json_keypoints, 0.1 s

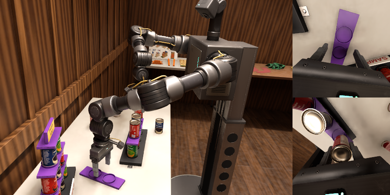R 421 23 190, -1 -1 -100, 79 -61 0, 51. L 590 368 58, 0 0 -100, 46 89 0, 82. Base. Camera 489 1242 750, -8 -92 -37, -100 7 6
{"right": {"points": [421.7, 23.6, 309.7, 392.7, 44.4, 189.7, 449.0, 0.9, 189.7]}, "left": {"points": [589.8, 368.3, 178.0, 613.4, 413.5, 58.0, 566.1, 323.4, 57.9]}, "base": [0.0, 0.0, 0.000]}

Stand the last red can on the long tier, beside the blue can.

{"right": {"points": [424.1, 38.1, 301.6, 399.5, 56.5, 181.7, 448.0, 19.1, 181.6]}, "left": {"points": [589.9, 367.4, 178.7, 613.4, 412.7, 58.7, 566.2, 322.6, 58.6]}}
